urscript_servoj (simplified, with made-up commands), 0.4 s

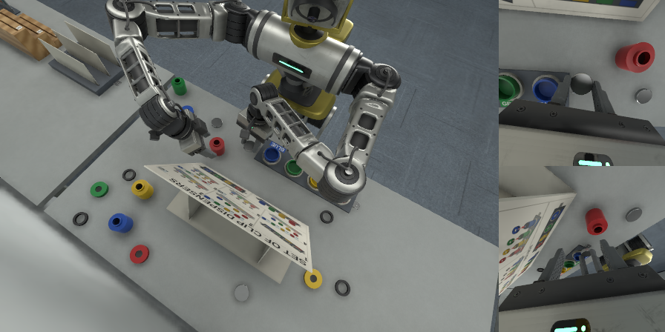R joints 106 41 -105 102 -53 81 -85, 375 -109 134, -34 28 -90, -64 -77 0, 66. L joints 89 9 -93 127 -104 92 -71, 273 -23 66, 21 -3 -98, -15 -99 0, 40. Torso joints 334. Base. Camera 611 156 744, -36 -19 -91, -53 85 4
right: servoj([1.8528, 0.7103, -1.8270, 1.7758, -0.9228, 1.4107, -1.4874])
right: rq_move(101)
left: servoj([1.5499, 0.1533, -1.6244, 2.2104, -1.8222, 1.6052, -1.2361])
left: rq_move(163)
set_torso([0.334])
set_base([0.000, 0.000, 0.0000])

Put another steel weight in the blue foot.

left: servoj([1.5610, 0.2487, -1.5876, 2.3273, -1.7547, 1.6888, -0.9308])
left: rq_move(253)
